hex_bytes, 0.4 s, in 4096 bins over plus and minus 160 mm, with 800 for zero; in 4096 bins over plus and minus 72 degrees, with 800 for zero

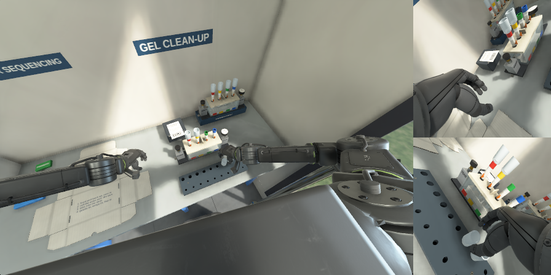R 96 652 303, 0 100 0, -66 0 75, 40, tips 12 13 105, 20 66 105, 5 66 105, -8 34 55, -18 33 50. L -277 550 235, 0 100 0, -6 0 -100, 28, tips 13 -19 105, 20 -60 106, 5 -60 105, -8 -34 55, -18 -33 50. Base. Head -14 56. Camera 1534, 0 83 56, 100 0 0

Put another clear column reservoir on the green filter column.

808812892800800800A3080184C8008007BD8008007BF801800800800800800800800800800800800800A74800800800800800800800800800800800800800800800800800800800800
